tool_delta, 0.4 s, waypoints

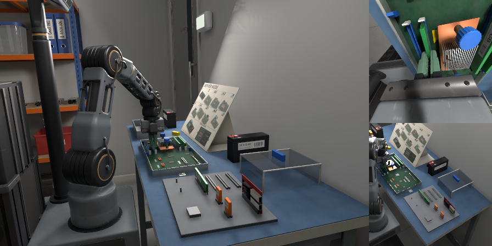R -148 322 1120, 0 100 0, 96 0 26, 5. Base. Camera 362, -1 21 98, 100 3 0

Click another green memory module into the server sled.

R499500507501499500495 B500500500
